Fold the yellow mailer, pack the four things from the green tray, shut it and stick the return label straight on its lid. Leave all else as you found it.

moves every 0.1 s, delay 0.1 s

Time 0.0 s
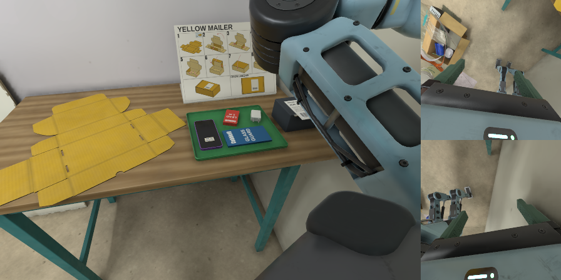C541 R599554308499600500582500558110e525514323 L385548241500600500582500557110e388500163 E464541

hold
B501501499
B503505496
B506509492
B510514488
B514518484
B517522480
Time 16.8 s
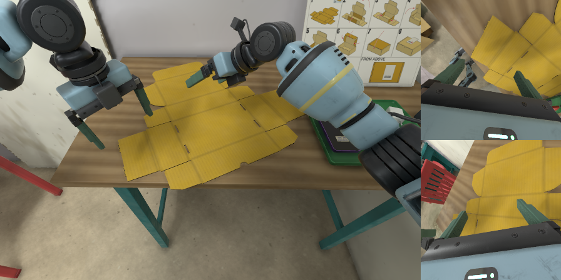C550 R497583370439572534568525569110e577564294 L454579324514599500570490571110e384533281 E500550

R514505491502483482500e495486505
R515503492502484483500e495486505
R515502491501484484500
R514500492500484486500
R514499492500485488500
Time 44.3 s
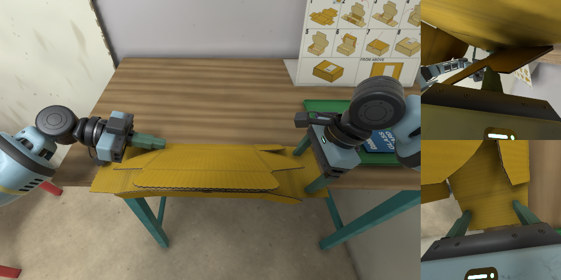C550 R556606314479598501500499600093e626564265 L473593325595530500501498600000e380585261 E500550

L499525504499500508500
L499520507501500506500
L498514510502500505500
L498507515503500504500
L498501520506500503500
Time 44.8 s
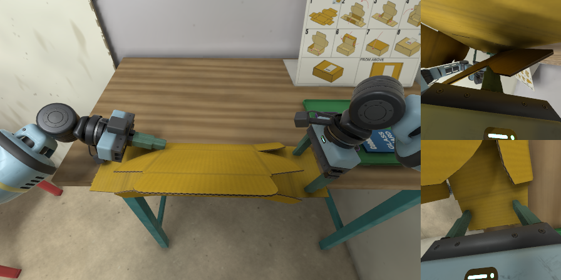C550 R556606314478598501501499600093e626564265 L473593326595532498503496600000e381585262 E500550

L498496524508501502500
L497497527509501502500
L497503531511501502500
L495510533513502503500
L493514535514503504500
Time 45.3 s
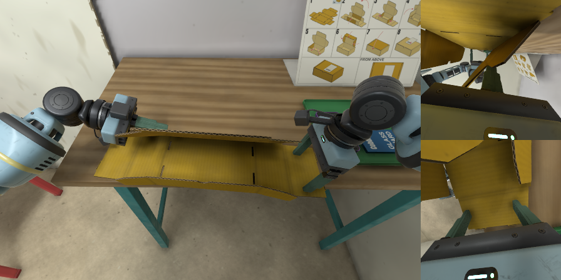C550 R555606314478597501504499600093e626564265 L473591337595532498509479597000e389584270 E500550

L489514534515504505500
L484514531517504507500
L474515527518504509500
L464515521517505509500
L454514516517505509500e489486501
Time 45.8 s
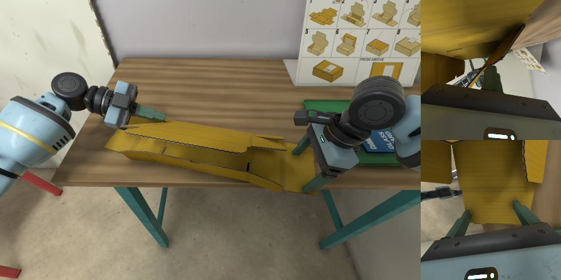C550 R555606314477597501503499600093e626564265 L466592349592538498522452585000e394581277 E500550

L450514512517505510500e485485498
L458513509513504509500
L481505504
hold
hold
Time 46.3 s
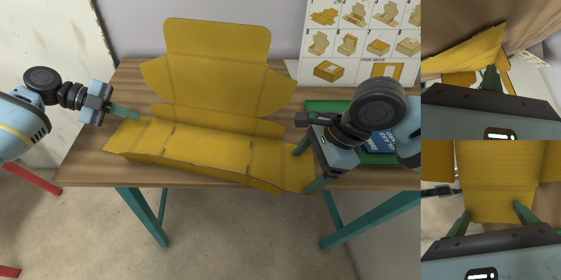C550 R555606314478597501501499600093e627564264 L450596351589547500531440573000e390577276 E500550

hold
hold
hold
L502502502
L502502503
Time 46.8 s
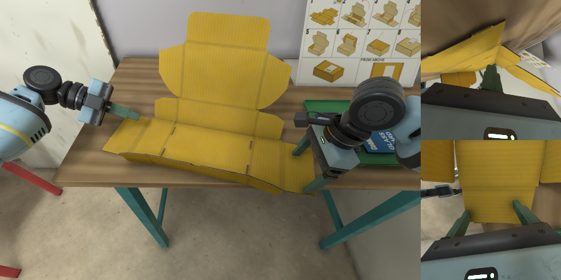C550 R555606314478597501501499600093e627564264 L450596352588547500531440574000e390577276 E500550

hold
hold
hold
L495500501505503501500
L489498502511506502500
R505513498499497498500 L485498503513507502500
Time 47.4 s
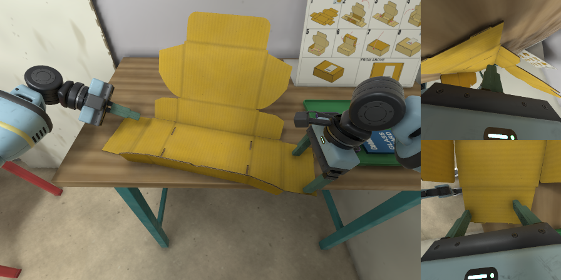C550 R555606314478597501501499600093e626564264 L449596352588548500534436569000e390576276 E500550

R507513497499493498500 L486498503513507502500
R509513495499489499500 L487498502513507503500
R510513494499486499500 L488498502512506503500
R510513494499487498500 L492499502508504501500
R508513495499490498500 L497500502504502500500
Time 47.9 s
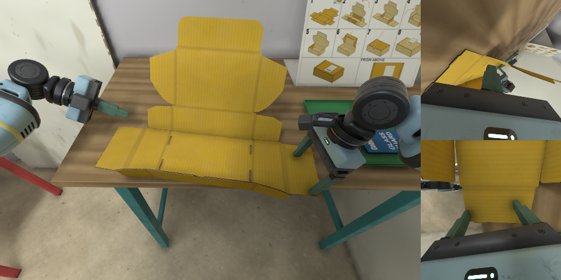C550 R557606312478597497486499599093e628563263 L441594353586551501544424548000e389574276 E500550

R505513497499494498500
R502513498 L501501501500500501500
hold
R502513499499498499500
hold
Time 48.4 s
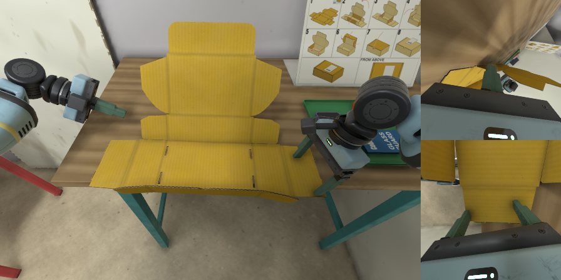C550 R558607312479598496481499598093e627563263 L441594353586551502545423546000e389574276 E500550

hold
L506501506506504501500
L511501511512507502500
L515501513515509502500
L516502512516509502500
L521505506516510502500
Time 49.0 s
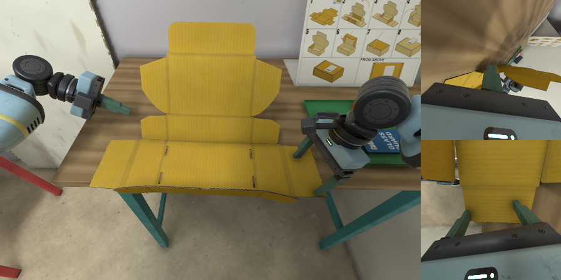C550 R558607312479598496481499598093e627563263 L445594357585553502551418527000e394574280 E500550

L526509499516509503500
L531516490515509503500
L530520484513508502500
L515515479509505501500e487514483
L499506476504501500500
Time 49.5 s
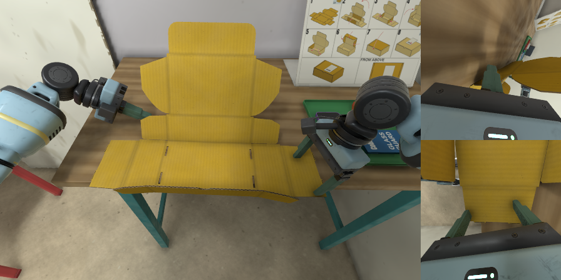C550 R558607312479598496481499598093e627563263 L458600353583556503556417497000e395579278 E500550

L494501473503498500500
L497500473504497501500
L501500474506497505500
L505500477506496508500
L509499481506496513500
